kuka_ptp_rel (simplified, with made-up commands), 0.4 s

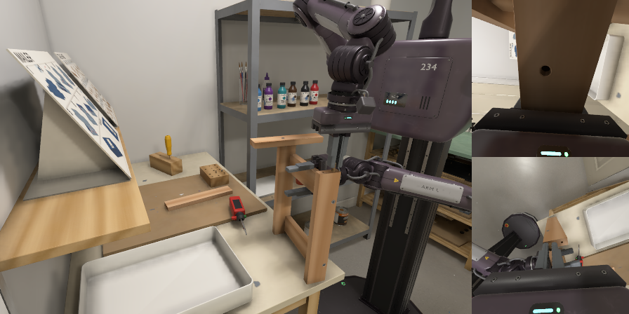R joints 128 3 -121 87 -66 40 112, 485 5 347, -1 -3 -100, 87 -50 1, 6. L joints 16 12 -74 102 53 -19 97, 500 -105 259, 94 -34 -2, -1 1 -100, 59. Torso joints 819. Base. Camera 1003 312 574, -57 -74 -36, -79 61 -1

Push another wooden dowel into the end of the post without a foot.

R: PTP_REL {A1 0.43, A2 -0.20, A3 0.02, A4 -0.58, A5 -0.58, A6 1.01, A7 -0.54}
R: GRIP(19.9)
L: PTP_REL {A1 -0.04, A2 0.01, A3 -0.06, A4 0.10, A5 0.09, A6 0.02, A7 -0.11}
L: GRIP(49.3)
